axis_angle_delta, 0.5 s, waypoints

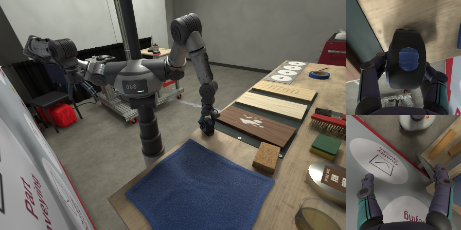R 235 -175 210, 0 0 -100, 0 100 0, 83, tips 0 -50 96, 8 49 97, -8 49 97. L 227 308 29, 0 0 -100, 38 -92 0, 29, tips 0 22 96, 8 -18 97, -8 -19 97. Camera 796 189 456, -84 -4 -54, 0 100 -8

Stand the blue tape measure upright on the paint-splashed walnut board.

left position: -0.1 0.0 2.1; gripper: 1.2; thumb: 0.0 -2.2 -0.9; index: 0.0 1.7 -0.6; middle: 0.0 1.8 -0.6
